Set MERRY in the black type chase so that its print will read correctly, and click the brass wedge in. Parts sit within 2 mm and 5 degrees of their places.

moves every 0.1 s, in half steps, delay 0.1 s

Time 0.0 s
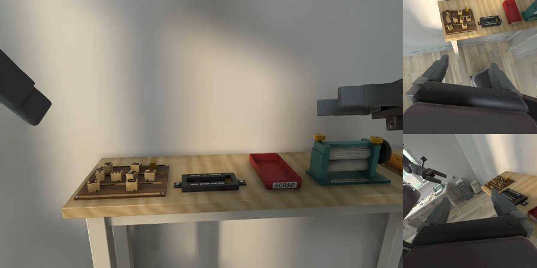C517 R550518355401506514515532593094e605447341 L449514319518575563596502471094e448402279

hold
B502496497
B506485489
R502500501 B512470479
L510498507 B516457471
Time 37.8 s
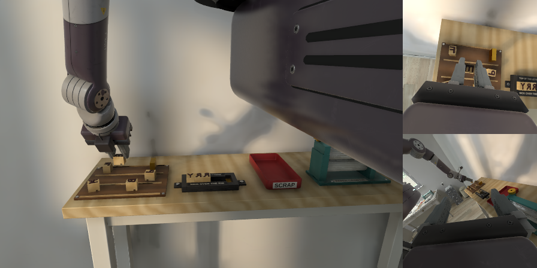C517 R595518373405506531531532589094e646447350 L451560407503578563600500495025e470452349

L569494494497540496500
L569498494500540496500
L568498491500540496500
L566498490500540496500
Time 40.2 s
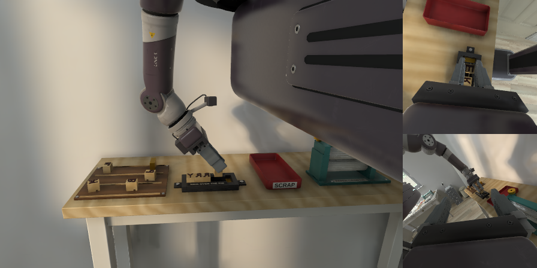C517 R595518373405506531531533589094e646447350 L512568401564577503507498400025e488463369

hold
L498500499
L496504498
L495508497
L493510496
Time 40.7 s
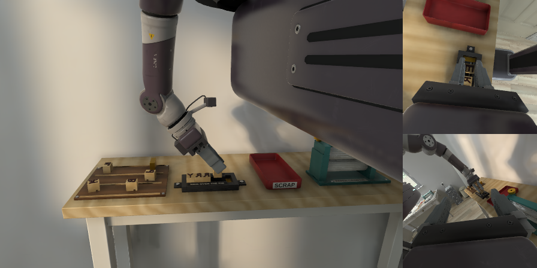C517 R595518373405506531531533589094e646447350 L512569401564577503507498400025e487464369

L495510497
L496508498
L496508498
L496510498
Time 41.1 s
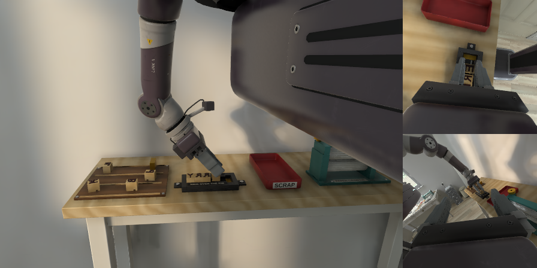C517 R595518373405506531531533589094e646447350 L511571401564577503507498400025e487466369

L496510498
L495506497
L495504497
L496502498
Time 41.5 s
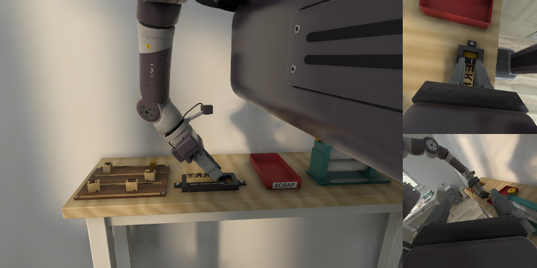C517 R595518373405506531531533589094e646447350 L510573401564577503507498400025e486468369

L498502499
hold
hold
L498500499
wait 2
